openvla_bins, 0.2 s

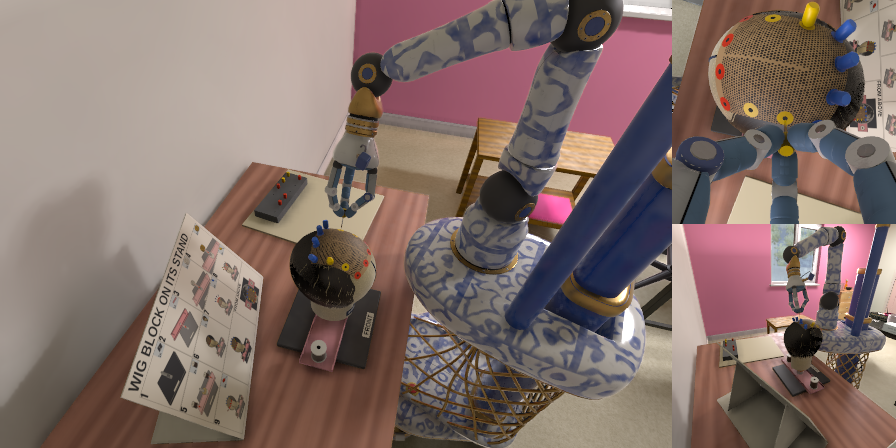R 19 -29 728, -18 93 33, -88 -30 36, 5, tips 0 -9 146, 10 6 146, -10 6 146. Base. Camera 823, 2 -70 -71

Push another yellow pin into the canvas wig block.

128 130 129 128 128 128 27 128 128 128 128 128 128 128 128 128 128 128 128
